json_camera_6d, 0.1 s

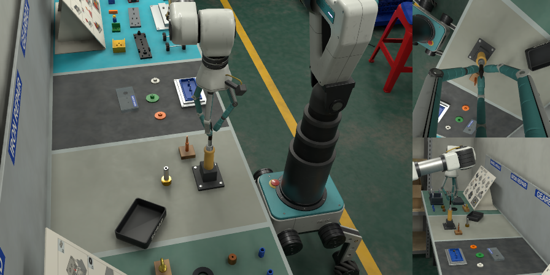R 12 -24 1148, -4 72 70, -96 17 -23, 13, tips 0 -12 200, 11 6 200, -12 6 200. Camera 973, 3 -72 -69
{"arm": {"position": [0.012, -0.024, 1.148], "rotation": [0.287, 0.675, -0.680, -0.957, 0.174, -0.231], "gripper": 0.013, "thumb": [0.000, -0.012, 0.200], "index": [0.011, 0.006, 0.200], "middle": [-0.012, 0.006, 0.200]}}

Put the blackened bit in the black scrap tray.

{"arm": {"position": [0.011, -0.014, 1.157], "rotation": [0.288, 0.674, -0.681, -0.957, 0.176, -0.231], "gripper": 0.000, "thumb": [0.000, -0.006, 0.200], "index": [0.005, 0.003, 0.200], "middle": [-0.007, 0.004, 0.200]}}
